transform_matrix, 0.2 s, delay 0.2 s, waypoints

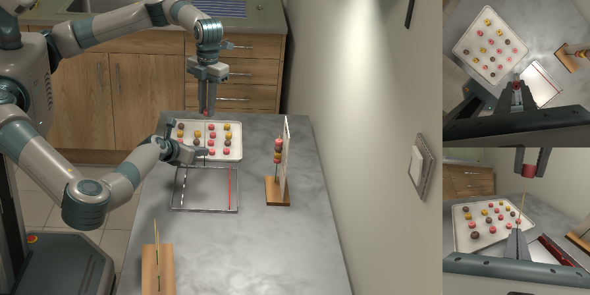R 635 -29 61, 55 72 -44, 80 -60 0, 1. L 643 -19 204, 0 0 -100, 80 -60 0, 21. Base. Camera 695 -1573 1005, 0 86 -51, 100 2 3
right matrix: 0.260 0.797 0.545 0.635 0.349 -0.604 0.716 -0.029 0.900 0.004 -0.435 0.061; gripper: 0.001
left matrix: 0.601 0.799 -0.002 0.643 0.799 -0.601 0.002 -0.019 0.001 -0.003 -1.000 0.204; gripper: 0.021
base: 0.000 0.000 0.000

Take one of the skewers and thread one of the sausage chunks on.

right matrix: 0.269 0.795 0.544 0.636 0.350 -0.607 0.714 -0.029 0.897 -0.002 -0.442 0.059; gripper: 0.000
left matrix: 0.604 0.797 -0.004 0.639 0.797 -0.604 -0.009 -0.024 -0.009 0.002 -1.000 0.184; gripper: 0.020
base: 0.000 0.001 0.000
